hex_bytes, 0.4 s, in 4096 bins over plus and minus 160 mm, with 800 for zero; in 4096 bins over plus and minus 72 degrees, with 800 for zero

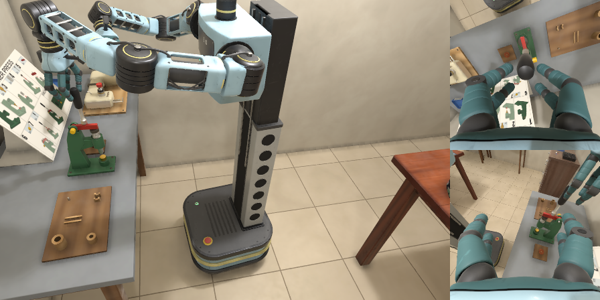R -377 472 982, 33 46 -83, -89 -15 -44, 112, tips 19 -66 131, 19 66 131, -19 66 131, -19 -66 131. L -452 481 789, 0 100 0, -11 0 -99, 36, tips 18 26 131, 19 -26 131, -19 -26 131, -19 25 131. Base. Camera 1574, 3 66 75, 100 -4 0

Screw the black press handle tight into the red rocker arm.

8008008008008008000008008008008008008008008008008008008008108677FE8007FF538C298007A77FF8008558008008497FE8007AF7FF800800800
